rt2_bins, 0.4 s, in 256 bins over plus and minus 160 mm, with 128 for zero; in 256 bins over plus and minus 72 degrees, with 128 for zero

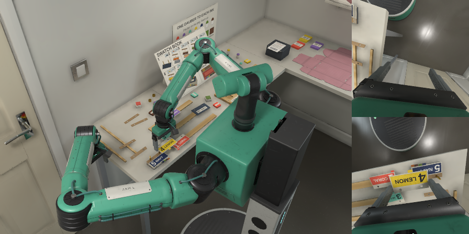R 426 0 879, -1 -1 -100, 13 99 -1, 99. L 543 323 914, 0 -1 -100, -1 100 -1, 106. Base. Camera -286 839 2055, 45 -58 -68, -79 -61 0

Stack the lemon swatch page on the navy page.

0 112 168 121 127 128 129 31 128 128 128 128 128 128 8 128 128 128
